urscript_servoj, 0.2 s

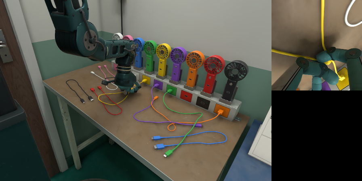R joints -15 2 76 -1 -92 -6, 403 90 -2, 41 16 -90, 84 32 44, 15, tips 0 29 105, 8 4 133, -8 5 133. Torso joints 831. Base. Camera -111 -419 439, 64 58 -50, 68 -73 1
servoj([-0.2586, 0.0430, 1.3181, -0.0238, -1.6075, -0.1057])
rq_move(229)
set_thumb([0.000, 0.029, 0.105])
set_index([0.008, 0.004, 0.133])
set_middle([-0.008, 0.005, 0.133])
set_torso([0.831])
set_base([0.000, 0.000, 0.0000])

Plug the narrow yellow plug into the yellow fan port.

servoj([-0.2591, 0.0276, 1.3443, -0.0239, -1.6178, -0.1055])
rq_move(254)
set_thumb([0.000, 0.029, 0.106])
set_index([-0.005, -0.002, 0.121])
set_middle([0.005, -0.002, 0.121])
set_base([0.000, 0.000, 0.0002])
